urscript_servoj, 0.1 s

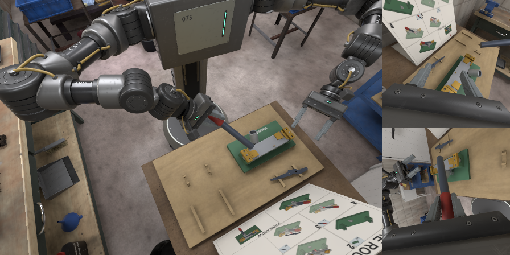R joints 108 44 -101 129 -36 4 -7, 453 -70 212, 13 72 -68, 19 -69 -70, 25. L joints 95 61 -99 117 -29 -2 -90, 569 206 171, 48 -67 -57, -82 -58 -1, 70. Torso joints 700. Camera 719 -231 752, -45 12 -89, 32 95 -4
servoj([1.8778, 0.7670, -1.7698, 2.2481, -0.6230, 0.0640, -0.1263]) # right
rq_move(196) # right
servoj([1.6512, 1.0576, -1.7327, 2.0490, -0.5059, -0.0327, -1.5657]) # left
rq_move(92) # left
set_torso([0.700])

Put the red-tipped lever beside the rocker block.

servoj([1.8962, 0.6661, -1.7433, 2.3235, -0.6477, -0.0825, 0.2806]) # right
rq_move(254) # right
servoj([1.6507, 1.0587, -1.7328, 2.0498, -0.5052, -0.0327, -1.5663]) # left
